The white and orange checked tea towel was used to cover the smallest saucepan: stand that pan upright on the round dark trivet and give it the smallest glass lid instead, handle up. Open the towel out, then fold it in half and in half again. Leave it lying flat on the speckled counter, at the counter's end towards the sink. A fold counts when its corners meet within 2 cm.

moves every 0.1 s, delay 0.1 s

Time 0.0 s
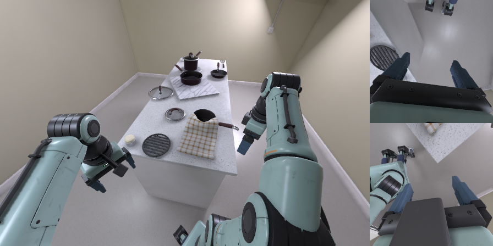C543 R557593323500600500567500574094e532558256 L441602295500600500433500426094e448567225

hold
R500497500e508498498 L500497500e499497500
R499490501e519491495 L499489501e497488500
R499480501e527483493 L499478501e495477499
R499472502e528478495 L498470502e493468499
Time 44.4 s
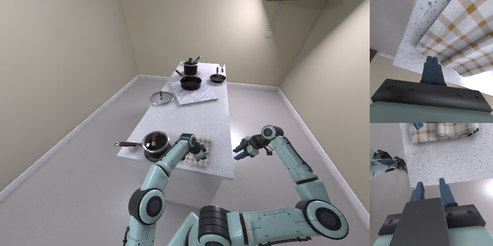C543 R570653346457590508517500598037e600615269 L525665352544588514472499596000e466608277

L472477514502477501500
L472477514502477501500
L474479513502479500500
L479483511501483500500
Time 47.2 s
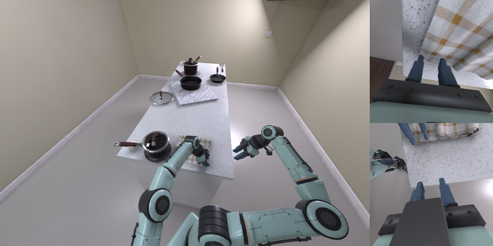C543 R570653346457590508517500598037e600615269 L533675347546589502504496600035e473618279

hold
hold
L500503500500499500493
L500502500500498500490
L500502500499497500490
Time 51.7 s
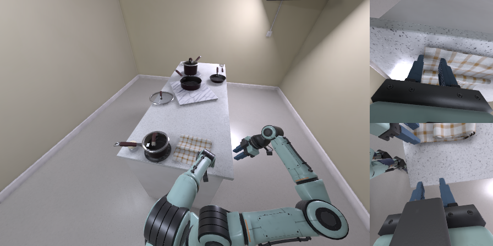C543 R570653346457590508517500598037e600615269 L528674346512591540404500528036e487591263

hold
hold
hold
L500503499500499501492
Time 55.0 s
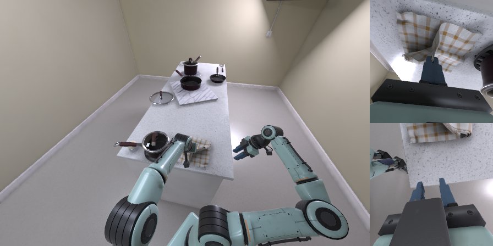C543 R570653346457590508517500598037e600615269 L506654356522588541404512524002e468587263

hold
hold
R497501499499504499500 L500500501
R493501499498509498500 L499499503500500499500
R488501498497515496500 L497499506
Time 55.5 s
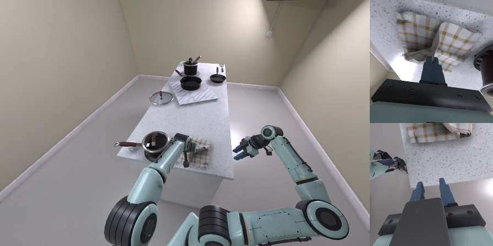C543 R569653346458591508521501598037e600614268 L506654357522588541404512524002e468587264

R485501498496519495500 L496498508499500498500
R483502498496522494500 L496499509499500498500
R483502498495523494500 L496498509499501498500
R482502498495523494500e488474495 L496499509
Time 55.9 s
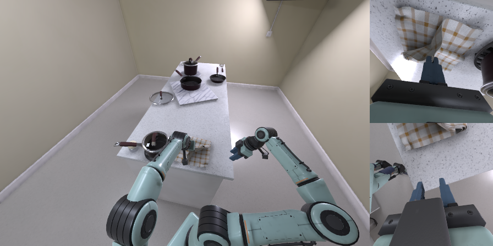C543 R564654346467594513544503590037e597606265 L505654359524588541404515524002e467590266

R482502498495523494500 L496498509500501498500
R482502498496523494500 L496498509499500498500
R483502498496523494500 L496498509499500497500
R482501498496522495500 L496498509
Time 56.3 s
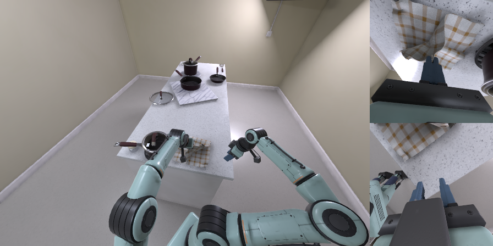C543 R558654345478596515567503574037e592596264 L504653362526588540405517524002e466593268

R482501498495522495500 L496499509500501498500
R482502498495522495500 L496498509
R483503498495523494500e477472510 L496498509500500498500
R482504498496523495500 L496498508499500498500
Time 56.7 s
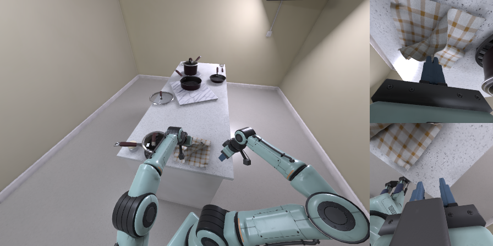C543 R551655344488598514584502554037e584586266 L502653365528588539405519525002e465596270

R481505499497523496500 L496498508499500498500
R479507500499523498500 L497498507499501498500
R478510500500524499500 L498498507
R477512500501524500500 L498498506500501498500
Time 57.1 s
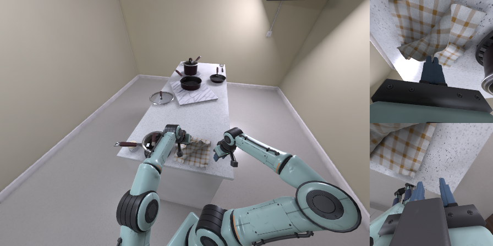C543 R545657344496599514596500529037e576578270 L501652368530587538406521526002e465600273

R476513500502524500500 L497499505
R476513501503524500500 L497499505500500498500
R476513501503524500500e474485514 L497499505
R477513501502524500500 L497499505499500498500
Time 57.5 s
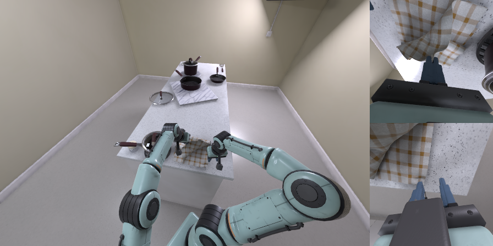C543 R536662345501598518600499501037e566571274 L500651370532587538406523526002e466603274

R478513501502523500500 L497498505
R480511501502520500500 L498499505
R483509501502516501500 L498498504500500499500
R490506501501510501500
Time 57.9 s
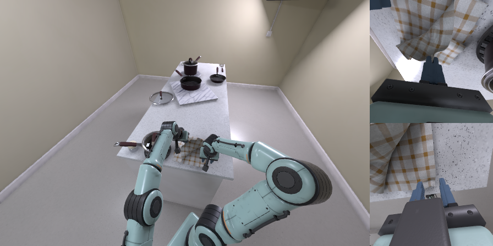C543 R529666345505598519597499477037e558567279 L499651371533587537407525526002e467607276

L500499501
hold
hold
hold
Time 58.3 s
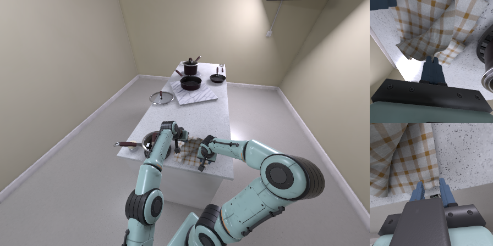C543 R528667345505598519596500472037e556567280 L499651372533587537407525526002e467608276

hold
R500503499502500499500
R500508498504500499500
R500517496505500498500
R500524496506500498500
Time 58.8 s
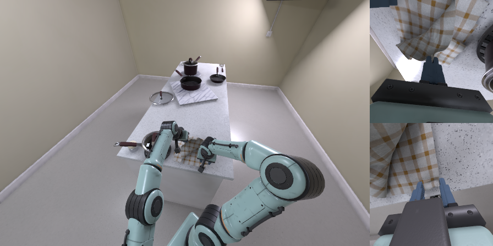C543 R528669345507597523596500472037e555566281 L499651372533587537407525526002e467608276

R500525496504500499500
R499520497
R499511498
hold
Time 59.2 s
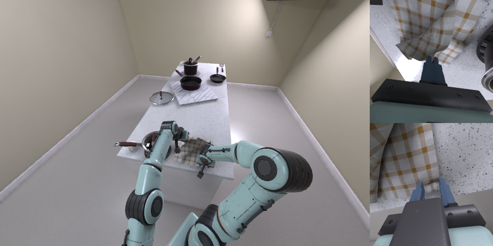C543 R528676344508596526596500473037e550565284 L499651372533587537407525526002e467608276

hold
hold
R501501500500499500490
R501501501500498500490
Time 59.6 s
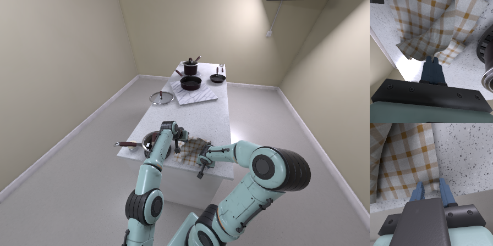C543 R528676344507596526596500473027e550565284 L499651372533587537407525526002e467608276

R501501500500497500492
R500501500500496499490
R500501500500496499490
R500501500500496499491
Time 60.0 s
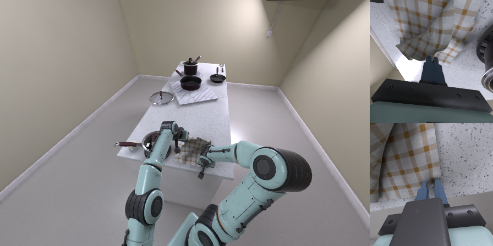C543 R528676344507596527597500476009e550565284 L499651372533587537407525526002e467608276

R501501500499496500500
R501501500499497500495
R501501500500498500500
R500501500500499500500
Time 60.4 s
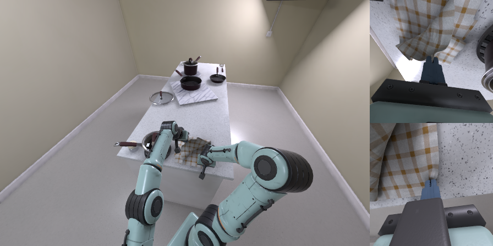C543 R528676344506596526598500480002e551565284 L499651372533587537407525526002e467608276

R500497501
R500492502
R500483504
R500476505
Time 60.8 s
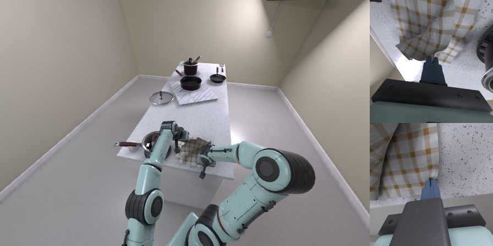C543 R528674344506596526598500480002e553565282 L499651372533587537407525526002e467608276

R500476505
R500481503
R500489502
hold
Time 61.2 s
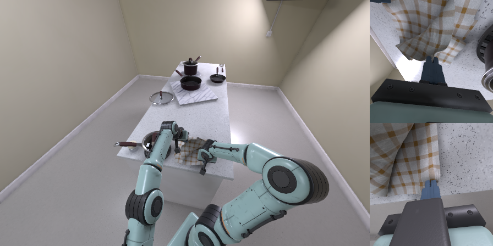C543 R528667345505596527598500481002e557566278 L499651372533587537407525526002e467608276

hold
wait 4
R501499500 Le495504502
R503495502503499500500 L500496499
R507488504506499501500e515505485 L500491498501499499500
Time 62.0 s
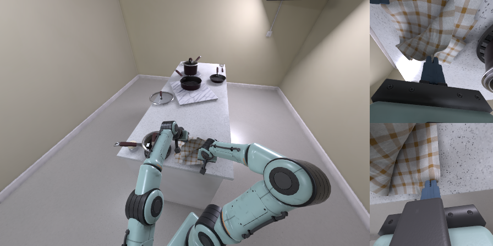C543 R528666346505596527598500480002e557567277 L499651372533587537407525526002e466608277

R512477508511498502500 L500481496503497499500
R518467511516498503500 L501473494504495498500
R522460514520497504500 L501467492505493498500
R525456515522496504500 L501464491505493497500
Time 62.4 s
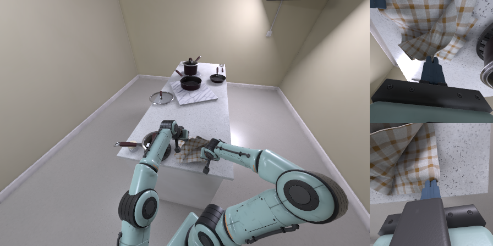C543 R533659348502592539598505483002e566570265 L499644370533585541406526523002e462600273

R526454516522496504500 L501463491505493498500
R526453516522496504500e525527456 L501463492505493497500
R525453516522497504500e524529461 L501463492505493498500
R526453516523497504500 L501462492505492497500
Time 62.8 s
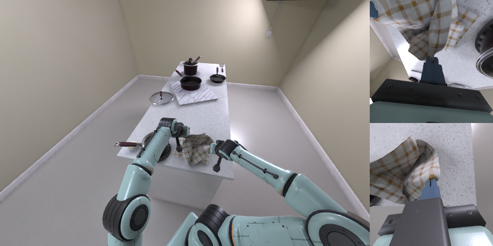C543 R541643354496579562599513490002e575579250 L500632367532581549405527517002e461590266

R527452516523496505500 L502460490506492497500
R527450516522496505500 L503459490506492496500
R528447515520496504500 L505456488506493495500
R528444514518496504500 L508452486506494493500
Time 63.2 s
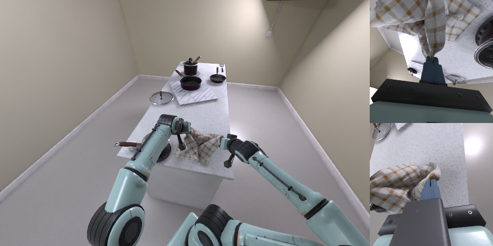C543 R550626359489560580598520499002e582590241 L500618364530576557405530510002e460582259

R529442512515496503500e525535500 L511449484506494491500
R529441511513496504500e523531507 L512447483506494489500
R529440510511497503500e520525513 L514447482507494489500
R529440510511497503500 L514446482507494488500
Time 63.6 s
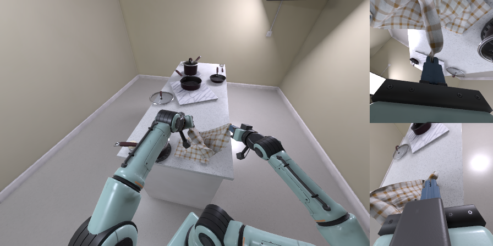C543 R560606363483544588597523507002e590601242 L504601359533569565408539505002e460574251

R528440510511497503500 L513447481507494488500
R528440510511496503500 L514446482506495488500
R528440510511496504500 L513447482506495489500
R528440510511496503500 L514446482506495489500
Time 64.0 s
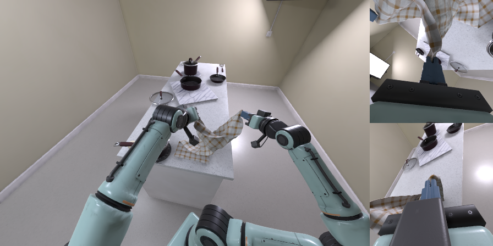C543 R570586366478532592596525514002e594605249 L509583353537558572414551503002e460569243

R528440510511497503500e507503532 L513447482507494489500
R528440509511497503500e504499534 L514446481507494488500
R528440510512498504500 L515445481507495487500
R529441510513499505500 L518445480507496486500
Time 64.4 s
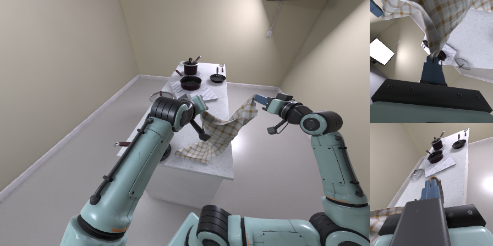C543 R580565369473520594594526522002e596605261 L513564346539547579422562502002e463566236

R527442510515501507500 L520446479508497484500
R527444509517504508500 L523447476509499482500
R527446508519506509500 L527448474509501480500
R526448508519508510500 L528449474509502479500
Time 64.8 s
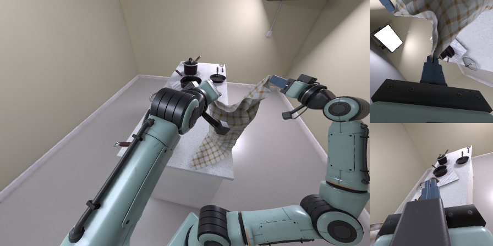C543 R589546372473501596592530525002e595602269 L520546339544532584435576506002e464563230

R525450508519508510500 L528450475509502478500
R524451509519508511500 L528451475509502478500
R524451508519508510500 L527450474509502478500
R524451508519508510500e493493522 L527451474509502479500
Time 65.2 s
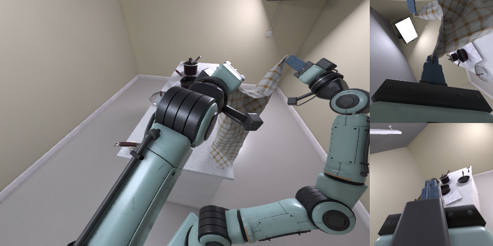C543 R597529375483477596591535524002e593600274 L530529330552511585456589515002e466561225

R523454507518508510500e492492523 L526453476509502480500
R521459507516507509500 L523459479508502482500
R516469505512505507500 L518469484506502487500
R510479503508504504500 L511479489504501491500
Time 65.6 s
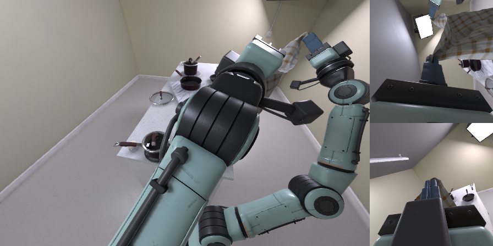C543 R605513378495457590589540524002e590597282 L538514322554490584478594525002e471561222

R505489501505502502500 L506489494
R502495500 L503495497502500498500
R501498500501500501500
hold
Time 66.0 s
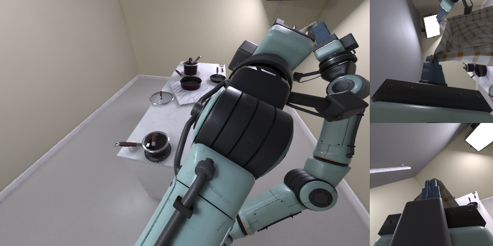C543 R607509378498451587588540524002e589596284 L541510320554485583484595528002e472561221

hold
hold
hold
hold
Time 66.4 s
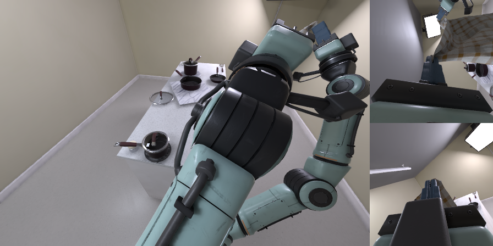C543 R607509378498451587588541525002e589596284 L541509320554484583484594528002e472561221

hold
hold
hold
hold
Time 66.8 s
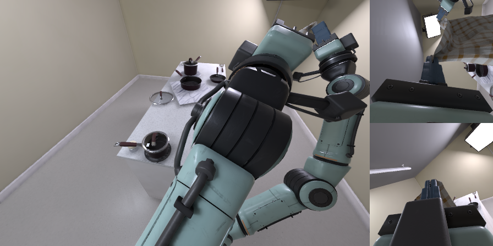C543 R607509378498451587588541525002e589596284 L541510320554484583483594528002e472561221

hold
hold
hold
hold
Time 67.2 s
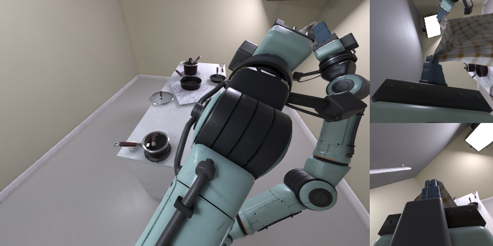C543 R607509378498451587588541525002e589596284 L541510320554484583483594528002e472561221

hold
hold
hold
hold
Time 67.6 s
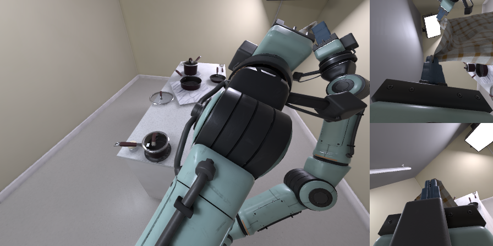C543 R607509378498451587588541525002e589596284 L541510320554484583483594528002e472561221

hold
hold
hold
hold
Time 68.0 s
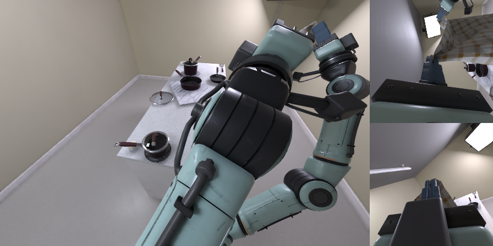C543 R607509378498451587588541525002e589596284 L541510320554484583483594528002e472561221

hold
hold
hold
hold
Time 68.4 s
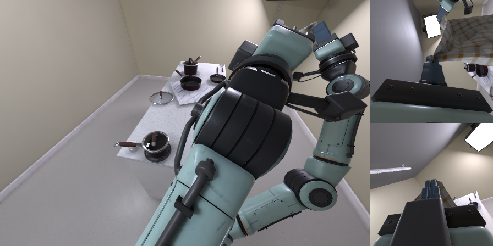C543 R607509378498451587588541525002e589596284 L541510320554484583483594528002e472561221

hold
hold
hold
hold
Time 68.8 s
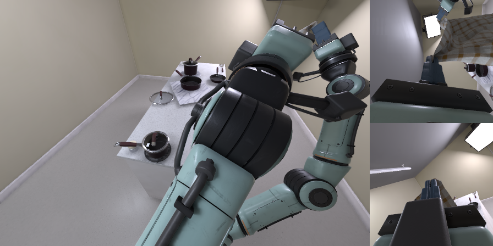C543 R607509378498451587588541525002e589596284 L541510320554484583483594528002e472561221

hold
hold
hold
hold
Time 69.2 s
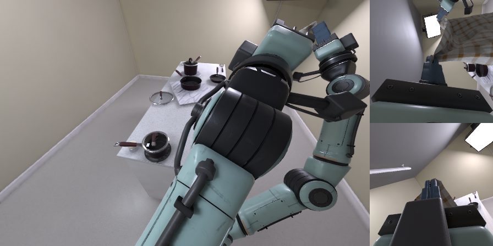C543 R607509378498451587588541525002e589596284 L541510320554484583483594528002e472561221

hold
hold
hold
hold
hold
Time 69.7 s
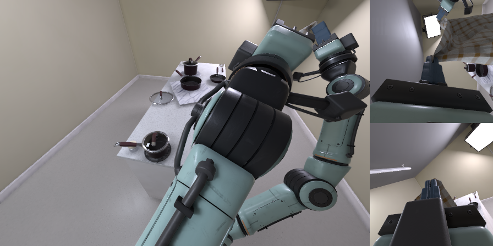C543 R607509378498451587588541525002e589596284 L541510320554484583483594528002e472561221

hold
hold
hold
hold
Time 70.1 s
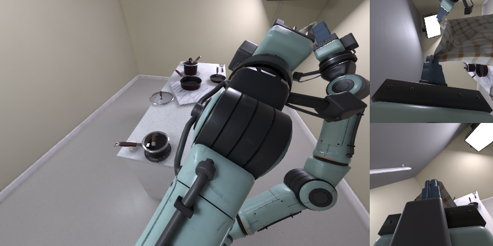C543 R607509378498451587588541525002e589596284 L541510320554484583483594528002e472561221

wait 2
R501505501499499499500 L500505500498500501500
R502512502497499498500 L501512501495500503500
R504525503493497495500 L501524501490500506500
R504535505490496493500 L502535502486500508500
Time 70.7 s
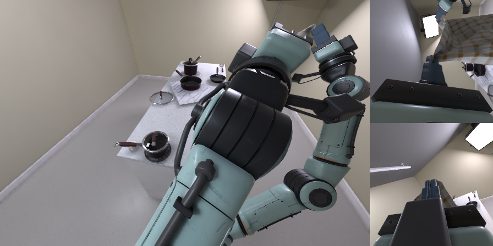C543 R608513379496454589589540524002e590598283 L541513320554490584481595524002e472561221

R504545508487495491500 L500545504483500510500
R500550512486494489500 L497550508482499512500
R493552517485493488500 L490551515483498512500
R485549523485493488500 L484550521485497512500
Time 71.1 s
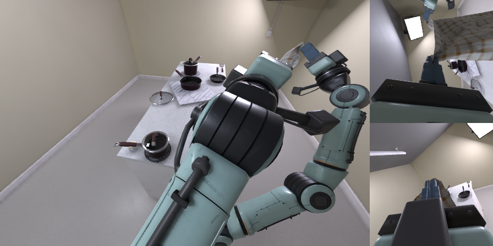C543 R608529382486470594591533524002e593603284 L540529322553514584468595505002e471561222

R477543529486493489500 L476544528488497510500
R471535533489494491500 L471536533492496508500
R467526537492495493500 L467526537497495505500
R464519539495496496500 L465519540502495503500
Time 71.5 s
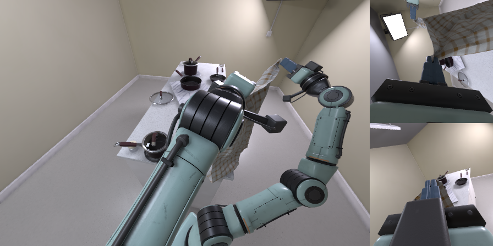C543 R601541391477484596593527527002e593604287 L532541331548527583459591493002e470562226

R463513541497497497500e488497526 L464513541505494502500
R463511541498498498500e487498529 L462510542506494502500e489507519
R462508542 L463508542508494501500
R464506542501501500500 L463506542510493501500
